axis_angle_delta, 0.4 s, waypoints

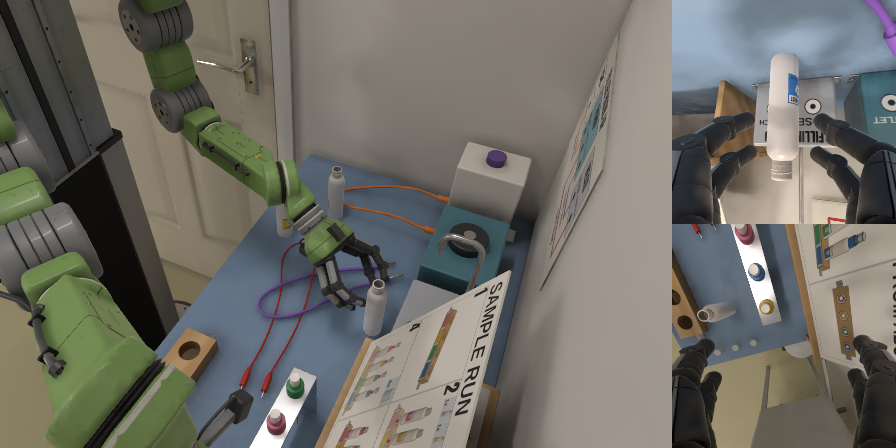R 539 -417 276, 5 3 -100, 97 -22 4, 126, tips 18 -74 147, 18 74 147, -18 74 147, -18 -74 147. L 542 51 104, 80 -21 -56, 25 97 0, 55, tips 19 35 147, 18 -35 147, -18 -35 147, -18 35 147. Base. Camera 710 -512 867, -27 65 -71, 91 41 3

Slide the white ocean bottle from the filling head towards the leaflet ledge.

right position: 0.0 0.0 0.0; index: 0.0 0.0 0.0; middle: 0.0 0.0 0.0; ring: 0.0 0.0 0.0
left position: 1.7 -0.5 -1.3; rotation: 0.31 0.95 -0.04 0.1; gripper: 5.5; thumb: 0.0 0.0 0.0; index: 0.0 0.0 0.0; middle: 0.0 0.0 0.0; ring: 0.0 0.0 0.0
base: 0.0 0.0 0.0
